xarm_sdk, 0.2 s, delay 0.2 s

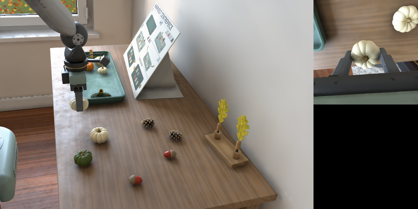R 149 -304 83, 0 0 -100, -100 3 0, 55. Camera -767 -252 635, 81 -28 -52, -29 -96 6
arm.set_servo_cartesian([149.3, -304.0, 82.8, 179.8, 0.0, -91.5])
arm.set_gripper_position(423)

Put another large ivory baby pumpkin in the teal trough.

arm.set_servo_cartesian([231.7, -322.1, 94.0, 179.9, 0.1, -91.5])
arm.set_gripper_position(373)
